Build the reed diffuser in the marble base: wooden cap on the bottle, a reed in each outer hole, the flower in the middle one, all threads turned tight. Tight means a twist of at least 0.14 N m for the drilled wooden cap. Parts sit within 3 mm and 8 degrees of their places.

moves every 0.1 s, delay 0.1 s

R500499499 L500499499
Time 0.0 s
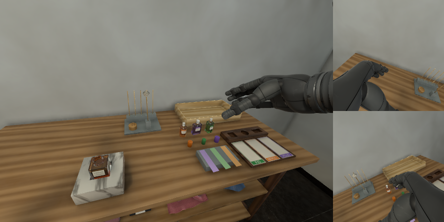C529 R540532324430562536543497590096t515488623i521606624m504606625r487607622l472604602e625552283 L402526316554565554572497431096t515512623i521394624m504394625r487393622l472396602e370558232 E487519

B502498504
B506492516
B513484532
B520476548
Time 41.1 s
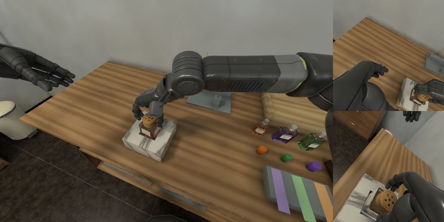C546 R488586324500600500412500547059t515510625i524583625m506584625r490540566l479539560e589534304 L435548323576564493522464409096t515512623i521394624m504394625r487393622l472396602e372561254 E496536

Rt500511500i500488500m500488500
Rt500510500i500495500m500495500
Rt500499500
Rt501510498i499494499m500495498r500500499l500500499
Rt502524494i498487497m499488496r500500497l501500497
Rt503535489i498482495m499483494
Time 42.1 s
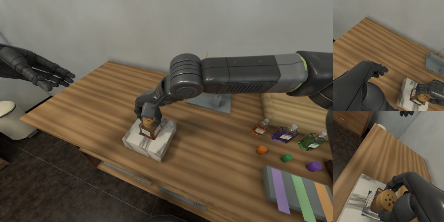C546 R488587324500600500426500567039t515520624i524573625m506574625r490540561l480539555e586531304 L435548323576564493522464409096t515512623i521394624m504394625r487393622l472396602e372561254 E496536

R501499500500537500500
R501499500500522500500t503532490i498483496m499483495r500501497l500501498
Rt502531490i498484496m499484495
Rt502529492i498485497l500501498
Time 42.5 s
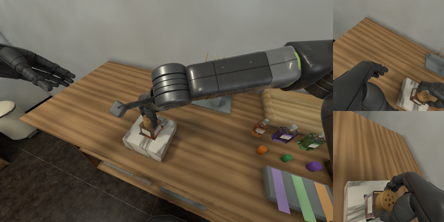C546 R488587324500600500453500588039t515519624i524573625m506574625r491540558l479540553e580527305 L435548323576564493522464409096t515512623i521394624m504394625r487393622l472396602e372561254 E496536

Rt502528492m500485496r499501499
R501499499500502500500i498486497m500486496r499501499l500501499
R501499499500515500500t502527493
R501499499500531500500t501525493r500501499l500501499
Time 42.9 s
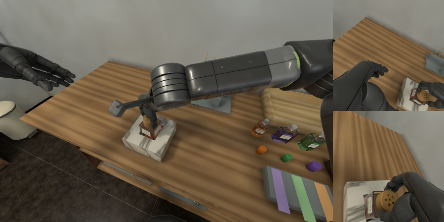C546 R488586324500600500455500589039t515519624i524573625m506574625r490541557l479541551e579526305 L435548323576564493522464409096t515512623i521394624m504394625r487393622l472396602e372561254 E496536

R501499499500542500500t501525494i498487497m500487496
R501499499500543500500r500502499e458489502
R501499499501529500500t502527493i499486497m500486496
R502499498501513500500
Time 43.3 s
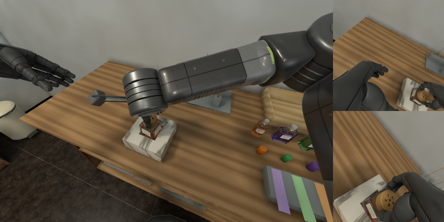C546 R488587324500600500508500600039t514519624i524572625m506574625r490543556l478542550e565522306 L435548323576564493522464409096t515512623i521394624m504394625r487393622l472396602e372561254 E496536

R502499498500503500500t502529492i498485497m499485496
Rm499485495
hold
hold
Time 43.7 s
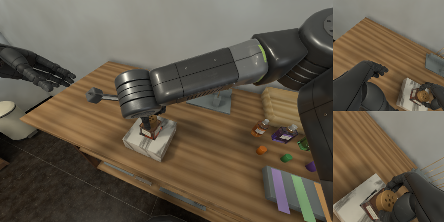C546 R488587324500600500510500599039t515519624i524572626m506574625r490543556l478542550e564522306 L435548323576564493522464409096t515512623i521394624m504394625r487393622l472396602e372562254 E496536

R501499500500510500500
R501499500500526500500
R501499499500539500500t502528493i498486497m500486496e463500500
R501500498500544500500e460499498
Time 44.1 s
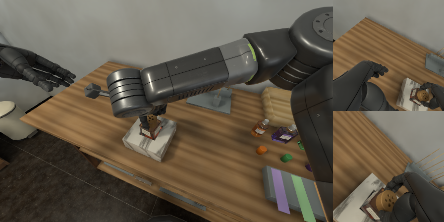C546 R488587324500600500538500593039t514519624i524572626m506574625r490543556l478542550e556522306 L435548323576564493522464409096t515512623i521394624m504394625r487393622l472396602e372562254 E496536

R501499499500534500500e469496496
R501499499500518500500
Rt503526493i499487497
hold
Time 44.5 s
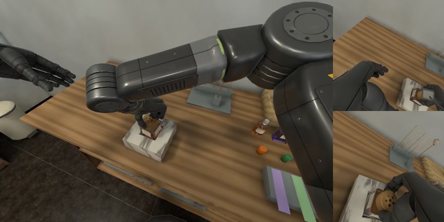C546 R489587324500600500564500577039t514519624i524572626m506574625r490543556l478542550e549521305 L435548323576564493522464409096t515512623i521394624m504394625r487393622l472396602e372561254 E496536

Rm500487496
R501499499500504500500
R501499499500518500500
R501499499500533500500e480516504
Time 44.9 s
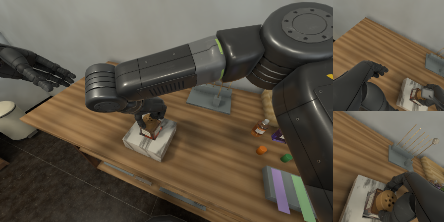C546 R488587324500600500570500571039t515519624i525572626m507574625r490543556l478542550e547522305 L435548323576564493522464409096t515512623i521394624m504394625r487393622l472396602e372562254 E496536

R501499499500542500500
R501499499500541500500
R501499498500526500500e487506499
R501499498500511500500t506525494
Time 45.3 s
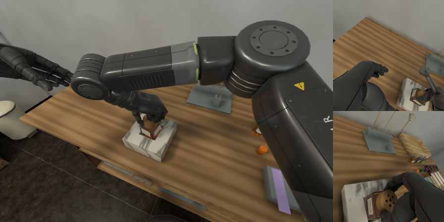C546 R489587324500600500596500530039t511519624i525572626m508575625r490543556l478542550e540527305 L435548323576564493522464409096t515512623i521394624m504394625r487393622l472396602e372561254 E496536

hold
Rt508525494m498485496
R501499498
R501499499500504501500e497499499
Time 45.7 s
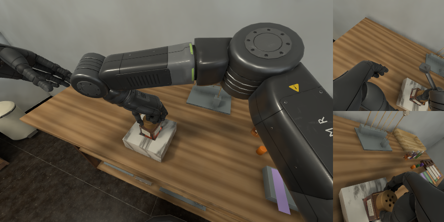C546 R489587324501600500596499528039t513519624i525572626m507575625r490543556l478542550e540527306 L435548323576564493522464409096t515512623i521394624m504394625r487393622l472396602e372561254 E496536

R501499500500509501500e494497498
R500499500500510501500
R500499500500507500500t508525494
hold
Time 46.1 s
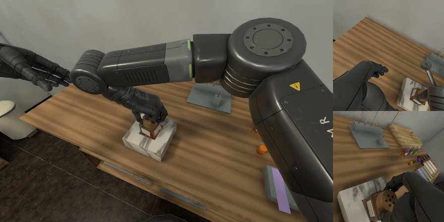C546 R488586324500600500598500518039t512519624i525572626m506575626r490543556l478542550e538526305 L435548322576564493522464409096t515512623i521394624m504394625r487393622l472396602e372561254 E496536

hold
hold
R501499499500506501500t510524494i497487497m500486496e498497498
R501499499500511501500
R501499499500510500500
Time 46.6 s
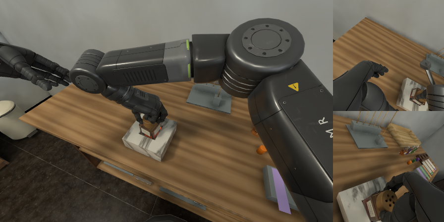C546 R488587325500600500599500514039t512519624i525572626m506575626r490543556l478542550e537526304 L435548323576564493522464409096t515512623i521394624m504394625r487393622l472396602e372561254 E496536

hold
R501499499500502500500t511524494
hold
hold
Rt506512498i498494499m500493498
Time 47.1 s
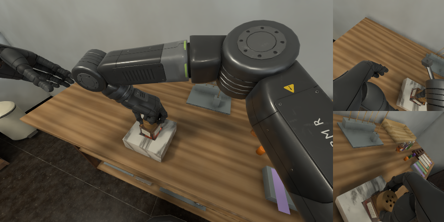C546 R488587325500600500600500508040t512519624i526572626m506575626r490543556l478542550e537526305 L435548323576564493522464409096t515512623i521394624m504394625r487393622l472396602e372562254 E496536

Rt499500500i500500501m500499500
Rt500499500i500501500m500501500
Rt500499500i500501500m500501500
Rt501499500i500502499m500502500
Rt501498500i500503500m500502500
Rt502493500i499510500m500508500r500498504l500499503
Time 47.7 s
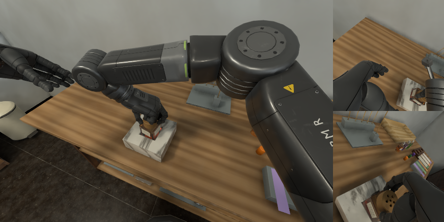C546 R488587325500600500600500507045t512516624i526575626m507578626r490543556l478542550e537526305 L435548323576564493522464409096t515512623i521394624m504394625r487393622l472396602e372562254 E496536

Rt502493500i498510499m500507499r500499503
Rt502495500i498506499m500504499r500498507l501498506
Rt501499500r500500504l500499503
R501494499t501500500m500499500r500500504e498495498
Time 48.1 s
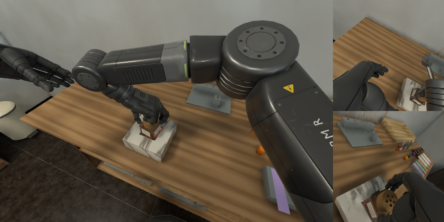C546 R488587325500600500600500507059t514510624i524584625m507584625r490541561l479540555e537526305 L435548323576564493522464409096t515512623i521394624m504394625r487393622l472396602e372562254 E496536

R501486499r500500502l500500502e498487494
R501479499r500500502e497481491 Le501501502
R501477498e496480490
R505479500501500501500r500499501l500500502e502484493
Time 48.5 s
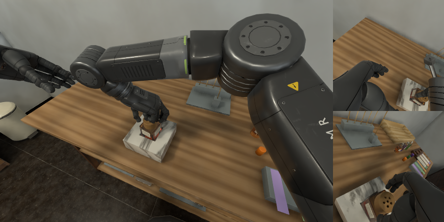C546 R488582325500600500600500507059t515510624i524584625m507583625r490541564l478540558e536521302 L435549323576564493522464409096t515512623i521394624m504394625r487393622l472396602e372562255 E496536

R512480504503500502500i500499500r500499501e513485496
R524480508505500503500r500499501l501500501
R535474513508499505500e536472492
R544468516510499506500r500500501e542459481
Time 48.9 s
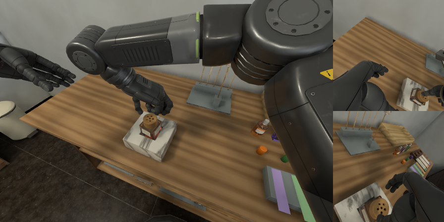C546 R494574327497600505600502507058t515510624i524583625m507583625r490540565l479540559e545513300 L435548323576564493522464409096t515512623i521394624m504394625r487393622l472396602e373562255 E496536

R548464518511499506500e543452471
R548464518511500506500e543460470
R549463519511500507500e547472474
R549467519511499507500e551485480
